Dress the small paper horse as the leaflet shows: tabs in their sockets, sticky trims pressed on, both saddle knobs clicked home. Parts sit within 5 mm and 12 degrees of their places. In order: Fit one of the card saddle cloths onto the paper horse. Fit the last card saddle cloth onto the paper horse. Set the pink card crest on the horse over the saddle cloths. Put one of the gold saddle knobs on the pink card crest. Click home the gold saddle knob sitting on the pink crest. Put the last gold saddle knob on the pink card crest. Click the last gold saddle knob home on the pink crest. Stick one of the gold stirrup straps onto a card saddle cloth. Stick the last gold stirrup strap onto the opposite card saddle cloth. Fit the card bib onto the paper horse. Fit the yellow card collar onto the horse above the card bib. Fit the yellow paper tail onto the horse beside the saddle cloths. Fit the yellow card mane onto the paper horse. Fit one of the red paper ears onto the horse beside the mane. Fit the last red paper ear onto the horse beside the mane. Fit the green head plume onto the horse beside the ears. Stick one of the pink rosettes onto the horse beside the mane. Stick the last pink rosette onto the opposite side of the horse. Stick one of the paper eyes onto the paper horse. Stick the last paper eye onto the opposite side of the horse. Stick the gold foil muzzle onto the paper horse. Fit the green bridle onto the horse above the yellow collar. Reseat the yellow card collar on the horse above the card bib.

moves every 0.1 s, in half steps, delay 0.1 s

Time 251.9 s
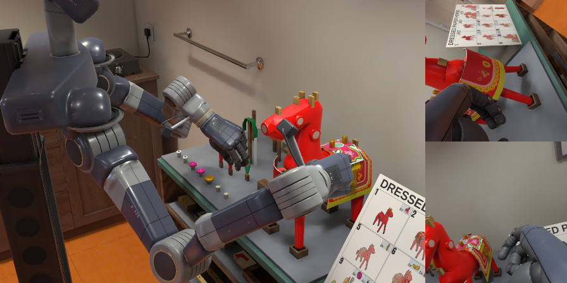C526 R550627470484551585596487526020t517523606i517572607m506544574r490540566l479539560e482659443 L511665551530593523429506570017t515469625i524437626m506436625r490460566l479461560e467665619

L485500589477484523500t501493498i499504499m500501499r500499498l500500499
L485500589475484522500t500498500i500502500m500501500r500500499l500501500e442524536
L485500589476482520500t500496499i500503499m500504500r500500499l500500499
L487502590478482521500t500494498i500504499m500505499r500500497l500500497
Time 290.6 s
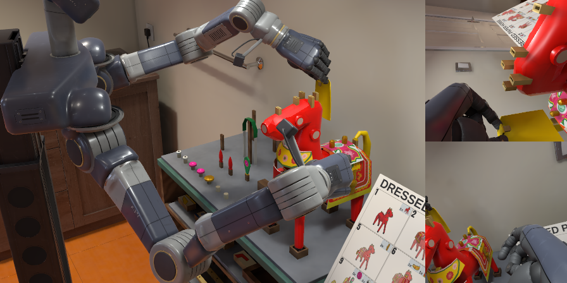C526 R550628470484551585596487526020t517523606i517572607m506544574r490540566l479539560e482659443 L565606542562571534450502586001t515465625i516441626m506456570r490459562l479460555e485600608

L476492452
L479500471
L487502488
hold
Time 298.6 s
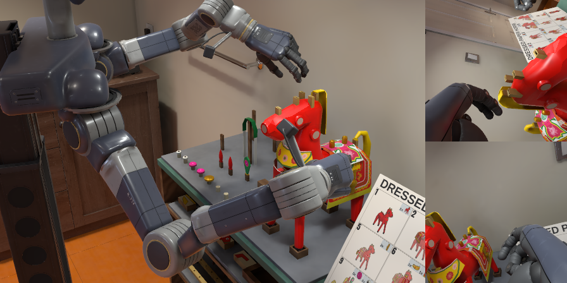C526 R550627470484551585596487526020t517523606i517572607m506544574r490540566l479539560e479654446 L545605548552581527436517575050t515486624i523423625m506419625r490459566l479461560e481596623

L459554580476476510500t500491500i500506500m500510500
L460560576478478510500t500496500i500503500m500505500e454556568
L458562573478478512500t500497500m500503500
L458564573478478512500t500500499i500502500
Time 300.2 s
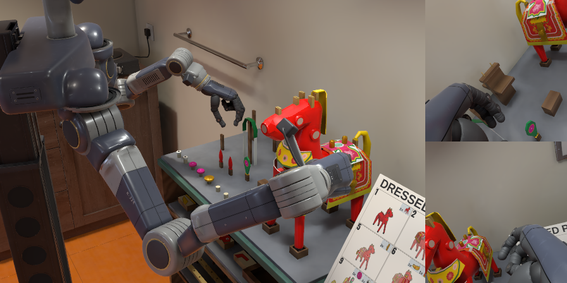C526 R550627470484551585596487526020t517523606i517572607m506544574r490540566l479539560e479654446 L509663609515598486401515500024t515472624i523434625m506433625r490460566l478461559e415654651

L467578564480474511500e432538456
L475576559480476511500
L484572548485480510500
L491562531490486507500
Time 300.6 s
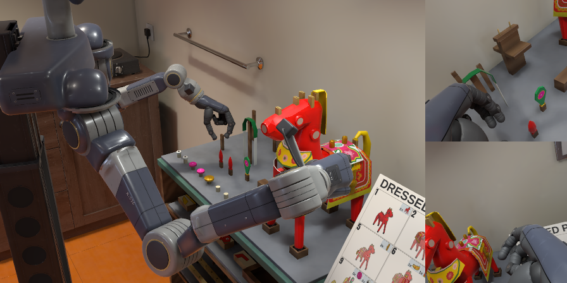C526 R550627470484551585596487526020t517523606i517572607m506544574r490540566l479539560e479654446 L502680622510596473402504479024t515472624i523434625m506433625r490460566l478461559e400663641

L495544511
L498528499
L499512498500500500500
hold
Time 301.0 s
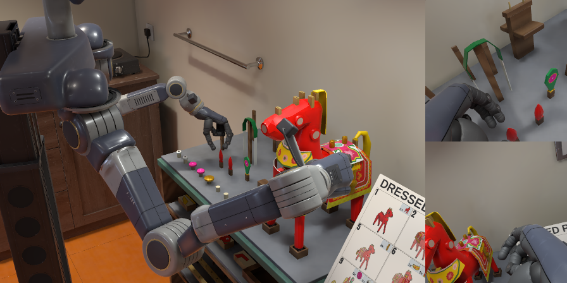C526 R550627470484551585596487526020t517523606i517572607m506544574r490540566l479539560e479654446 L501691625509595469404500473024t515472624i523434625m506433625r490460566l478461559e397667636

hold
L501510496
L502522492501498498500
L503528490
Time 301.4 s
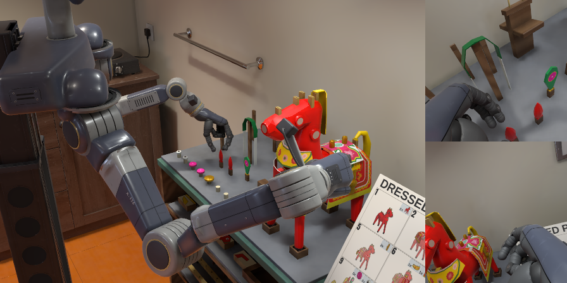C526 R550627470484551585596487526020t517523606i517572607m506544574r490540566l479539560e479654446 L502692625509595469404500473024t515472624i523434625m506433625r490460566l478461559e397667635

L501528488
L501522490
L499516496
L499510498
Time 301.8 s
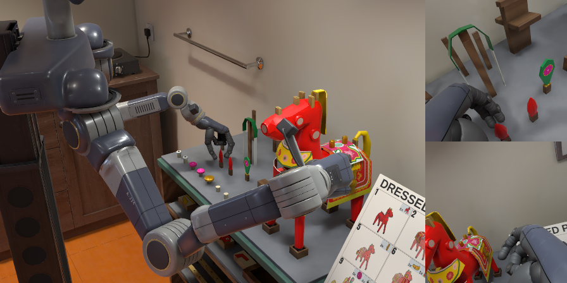C526 R550627470484551585596487526020t517523606i517572607m506544574r490540566l479539560e479654446 L502698623510595469404500472024t515472624i523434625m506433625r490460566l478461559e396670631

hold
hold
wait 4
L500498500
hold
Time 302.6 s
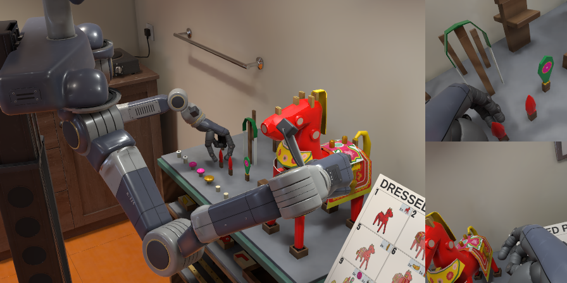C526 R550627470484551585596487526020t517523606i517572607m506544574r490540566l479539560e479654446 L502700622510595469404500472024t515472624i523434625m506433625r490460566l478461559e396670630

L498500499
hold
Lt500497500i500504500m500504500
Li500505500m500505500
Lt500496500i500505500
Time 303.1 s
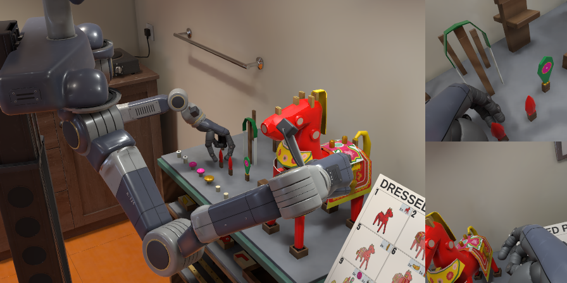C526 R550627470484551585596487526020t517523606i517572607m506544574r490540566l479539560e479654446 L503699622510595469404500472023t515472624i523434625m506434625r490460566l478461559e396670630

Lt500497500i500505500m500505500
Lt500497500i500505500m500505500
Lt500497500i500505500m500505500
Lt500497500i500506500m500505500
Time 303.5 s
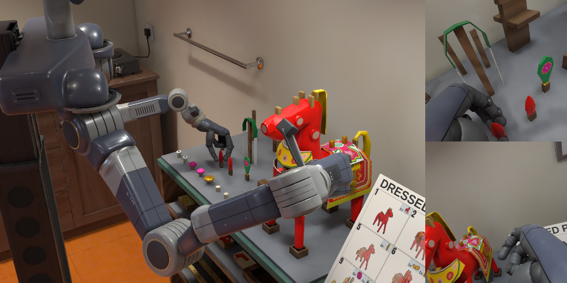C526 R550627470484551585596487526020t517523606i517572607m506544574r490540566l479539560e479654446 L503699622510595469404500472012t515468624i524441626m506440625r490460566l478461559e396670630

Lt500497500i500506500m500505500
Lt500497501i500506500m500505500
Lt499500500i500502499m500501499
Lt500495498i499503498m500502498r500500499l501500499
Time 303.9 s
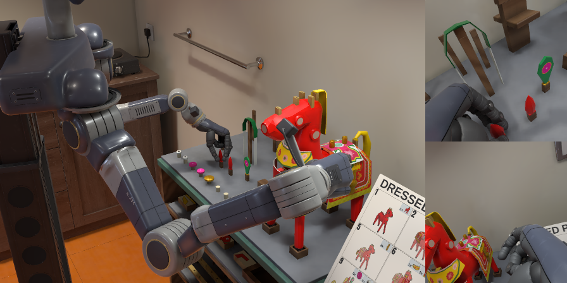C526 R550627470484551585596487526020t517523606i517572607m506544574r490540566l479539560e479654446 L503699622510595469404500472005t515466625i524446626m506445626r490460566l478461559e396670630

Lt501491497i499503498m500503498r500500497l501500497
L498498501t501491497
L498488501t501494498m500503499r500500497e503492511
L498474499t500495499r500500497l500500498
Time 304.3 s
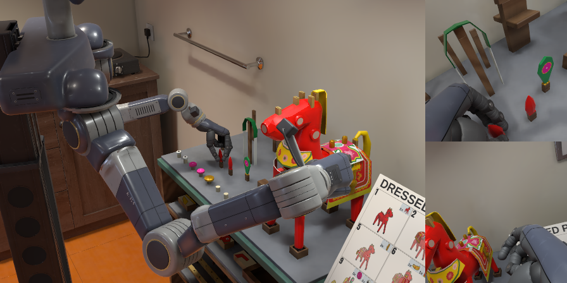C526 R550627470484551585596487526020t517523606i517572607m506544574r490540566l479539560e479654446 L503699622509595469404500472003t515464624i524447625m506445625r490460563l479461557e396670630

L499460496l500500498
L501450488r500500497l500499498
L511438470
L519428454500502500500
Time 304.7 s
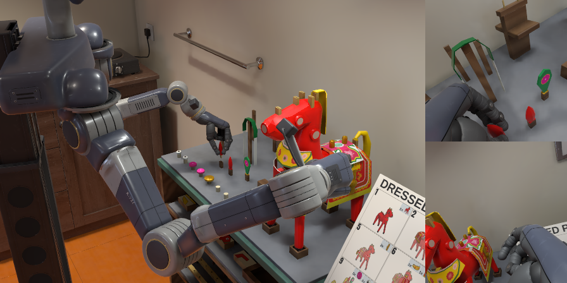C526 R550627470484551585596487526020t517523606i517572607m506544574r490540566l479539560e479654446 L503691621510595469404500472003t515465624i524447625m506445625r490460561l479461555e398668634

L525424443t501495498r500499499l500499499e569476542
L528422439e579468545
L532420438499502498500t501494498m500504498l500499499e590464542
L534420439t501493498r499499499l500500499e600458535
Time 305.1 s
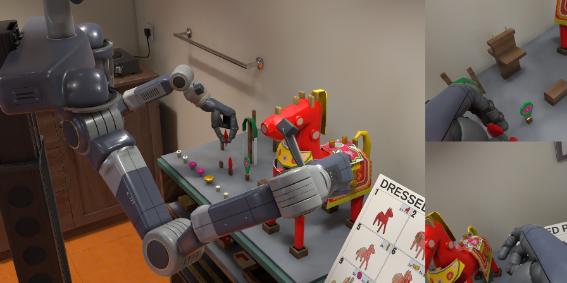C526 R550627470484551585596487526020t517523606i517572607m506544574r490540566l479539560e479654446 L508675609509595469404500473003t516464624i524448625m506445625r490459559l478459554e412664642

L536422440t501492498i499503499r499499498l500499498e607450526
L538424440m499504498e608444516
L540426441r500499498e607440505
L540424441t500496499i499502500m499503499r500499499e605436495
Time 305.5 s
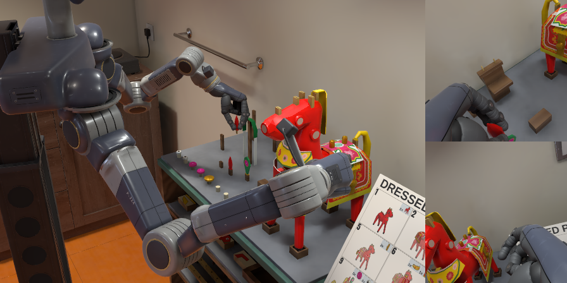C526 R550627470484551585596487526020t517523606i517572607m506544574r490540566l479539560e479654446 L517658596510594469404501473003t516464624i524447625m507445625r490458557l478458552e436653648

L540424441501502498500r500499500l501501500e600434485
L540424439i500502499r500500501l501501501e594432475
L538426438e586432466
L538426438e581432456
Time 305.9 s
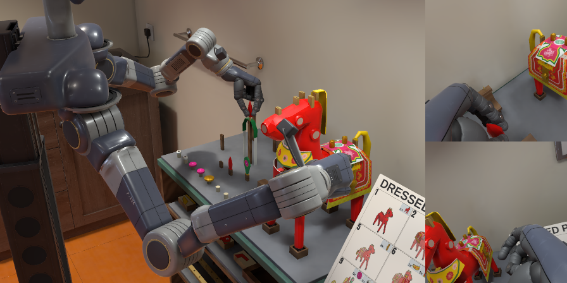C526 R550628470484551585596487526020t517523606i517572607m506544574r490540566l479539560e479654446 L526641582510595469403501474003t516464624i523447626m506445625r490458557l478459552e458638645

L538426438e571432454
L538426438
L538428438
L537430436500498500500
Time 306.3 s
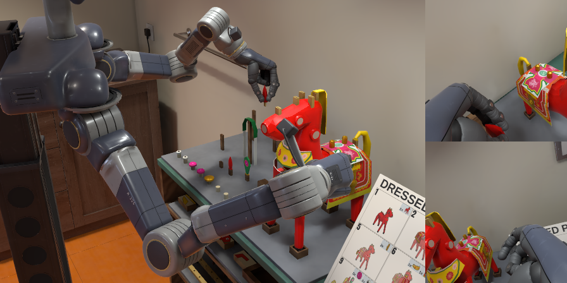C526 R550627470484551585596487526020t517523606i517572607m506544574r490540566l479539560e479654446 L535625568510595469403501474003t516464624i524448625m506445625r490458558l479459552e474622635

L538430434
L536432431
L535438427e527434427
L536444423501498498500t500494498m500504498
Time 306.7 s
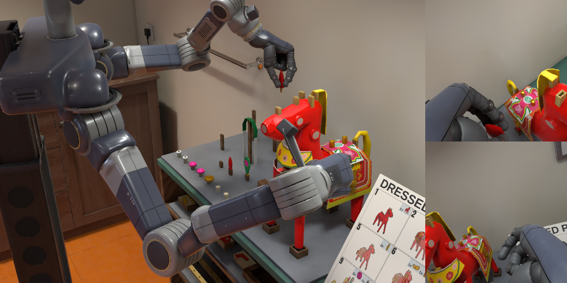C526 R550628470484551585596487526020t517523606i517572607m506544574r490540566l479539560e479654446 L544610553509595469404501474003t516464624i524448625m506445625r490458558l479459552e484608619

L536454419t500493498i499503499
L533466414498498499500r500499499l500499499
L527480418t500493498m500505498
L520494431
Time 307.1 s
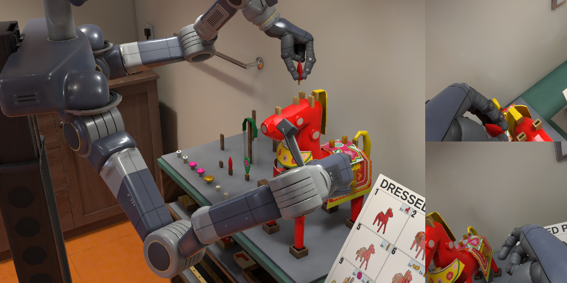C526 R550627470484551585596487526020t517523606i517572607m506544574r490540566l479539560e479654445 L552600535509595469404500472002t516464624i524448625m506445625r490458557l479459552e488596599

L513506454r500500499
L505514474
L500512492t500494498m500504498
L498504501498498499500t499495499i500501500
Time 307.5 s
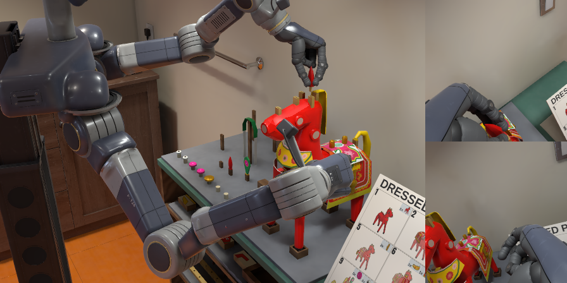C526 R550628470484551585596487526020t517523606i517572607m506544574r490540566l479539560e479654445 L556601523509595469404500472002t516464624i524448625m506446625r490457556l478458551e488594588

Lr500500501l500501501
L498498501500500500500
Lr500500502
hold
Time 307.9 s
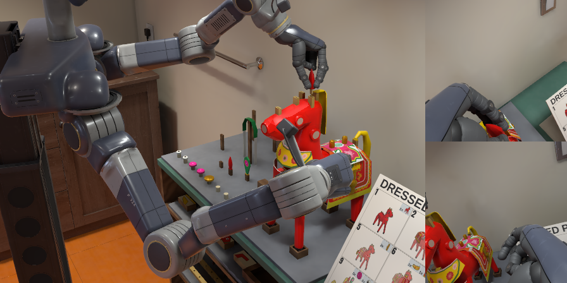C526 R550627470484551585596487526020t517523606i517572607m506544574r490540566l479539560e479655445 L556601523510594469404500472003t516464624i524448626m507446625r490457557l478459552e488595587

hold
hold
L495498505
Le501494504
hold
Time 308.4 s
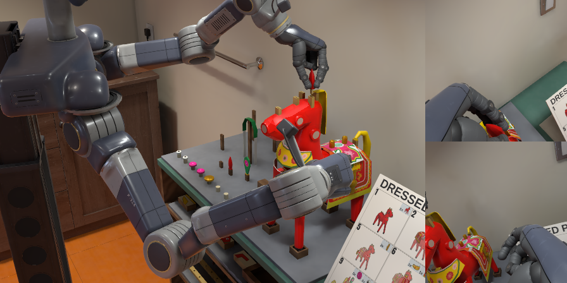C526 R550628470484551585596487526020t517523606i517572607m506544574r490540566l479539560e479654445 L556601523510595469404500472003t516464624i524448626m507445625r490457558l478459552e488595588

hold
hold
hold
L498498501506500500500
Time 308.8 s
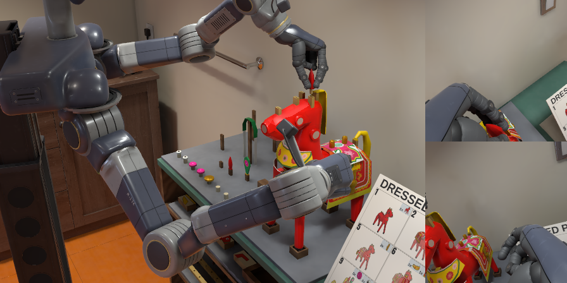C526 R550628470484551585596487526020t517523606i517572607m506544574r490540566l479539560e479654446 L556601523509595469404500472003t516464624i524448626m507445625r490457558l478459552e488594588

L498498499512498501500
L499500498515496500500
L497500495516496501500
L497500497516496501500
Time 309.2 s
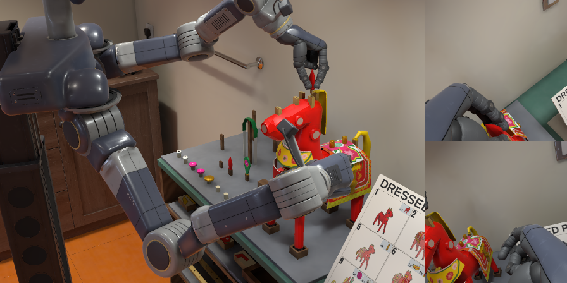C526 R550628470484551585596487526020t517523606i517572607m506544574r490540566l479539560e479654446 L556602523509597477405502470003t516464624i524448626m507445625r490457558l478459552e487592585

L498498499515498500500
Lt500494498r500501500l501500501
L497500503
L497504503
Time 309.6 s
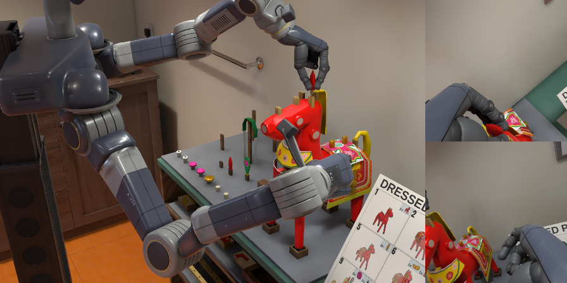C526 R550628470484551585596487526020t517523606i517572607m506544574r490540566l479539560e479654446 L556602522509599486405504469003t516464624i524448626m507445625r490458558l478459553e486589579

L497508503
L498510501
L496510501
L496510501
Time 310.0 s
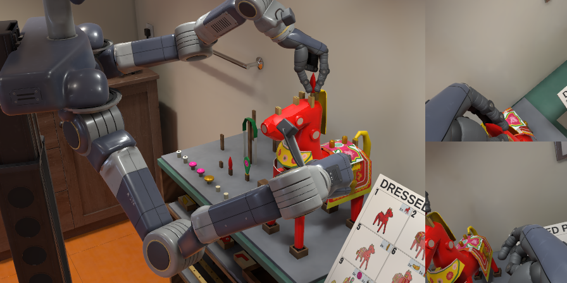C526 R550628470484551585596487526020t517523606i517572607m506544574r490540566l479539560e479654446 L557604522509599486405504469002t516464624i524447626m507445625r490458559l479459553e486590580

L497508503
L497504503
hold
hold
